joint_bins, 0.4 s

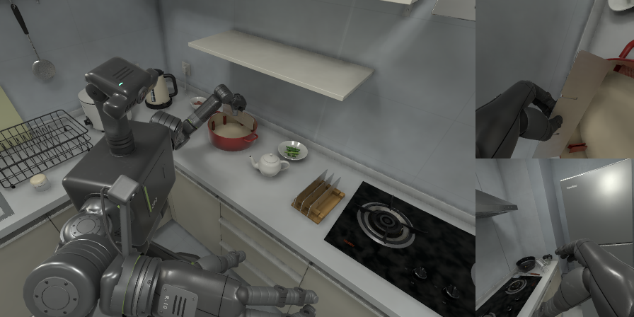R joints 80 77 -18 122 -107 77 -95, 409 -325 576, 67 54 -50, 74 -55 39, 96, tips 15 -12 123, 21 106 124, 4 106 125, -13 107 122, -28 104 102. L joints -18 42 65 107 21 -83 -13, 189 747 160, -23 42 -88, -79 -61 -9, 0, tips 17 -45 122, 22 -58 125, 4 -55 123, -9 -38 58, -21 -38 54. Torso joints 299. Base. Camera 385 -479 907, -11 74 -66, 98 17 3

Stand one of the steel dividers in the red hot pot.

128 128 128 128 128 128 128 255 128 128 128 128 128 128 128 128 128 128 128 128 128 128 128 130 123 121 118 124 145 127 0 128 128 128 128 128 128 128 128 128 128 128 128 128 128 128 128 128 128 128
